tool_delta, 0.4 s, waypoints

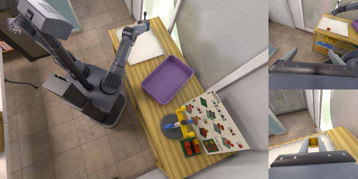R 100 1035 1117, -11 54 84, 99 0 13, 30. L -622 840 812, 61 62 50, 63 0 -77, 110. Base. Camera 1156, 2 94 35, 100 -2 0

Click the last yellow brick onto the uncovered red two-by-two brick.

R475559364495498503470 L500500500 B500500500
